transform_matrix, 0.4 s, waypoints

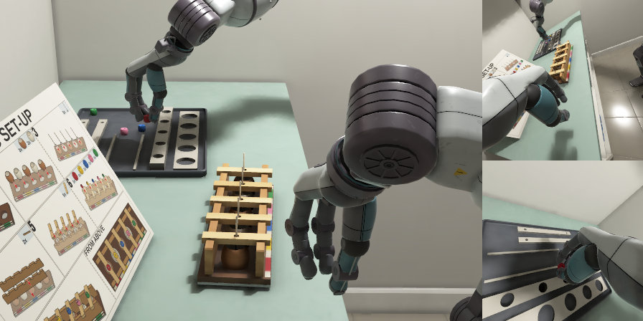R 740 -456 82, 1 -1 -100, 63 -78 1, 9, tips 21 44 153, 34 74 155, 9 73 154. L 638 349 142, 0 0 -100, -15 99 0, 20, tips 21 -38 153, 30 -78 155, 6 -78 154. Base. Camera 923 974 559, -25 -89 -38, -96 26 2
right matrix: 0.780 0.625 0.007 0.740 0.625 -0.780 -0.006 -0.456 0.002 0.009 -1.000 0.082; gripper: 0.009; thumb: 0.021 0.044 0.153; index: 0.034 0.074 0.155; middle: 0.009 0.073 0.154
left matrix: -0.989 -0.148 -0.003 0.638 -0.148 0.989 -0.003 0.349 0.004 -0.003 -1.000 0.142; gripper: 0.020; thumb: 0.021 -0.038 0.153; index: 0.030 -0.078 0.155; middle: 0.006 -0.078 0.154
base: 0.000 0.000 0.000

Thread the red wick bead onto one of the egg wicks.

right matrix: 0.711 0.703 0.001 0.745 0.703 -0.711 -0.006 -0.350 -0.004 0.005 -1.000 0.092; gripper: 0.000; thumb: 0.021 0.048 0.152; index: 0.034 0.071 0.154; middle: 0.009 0.072 0.154
left matrix: -0.989 -0.148 -0.004 0.638 -0.148 0.989 -0.003 0.349 0.004 -0.002 -1.000 0.141
